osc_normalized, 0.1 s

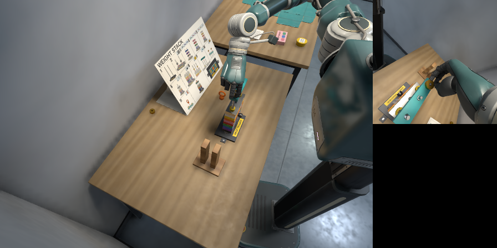R 302 -186 282, 1 1 -100, 1 100 1, 0, tips 6 48 119, 24 56 124, 5 55 124, -10 43 56, -22 41 51. Base. Camera 339 370 868, 15 -55 -82, -98 -21 -4

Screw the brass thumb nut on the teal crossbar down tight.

[-0.009, 0.004, 0.001, 0.000, 0.002, -0.060, 1.00, 0.000, 0.000, 0.000, 0.000, 0.000, 0.000, 0.002, -0.006, -0.006, 0.000, 0.000, 0.000, 0.000, 0.000, 0.000, 0.000, 0.000, 0.000]
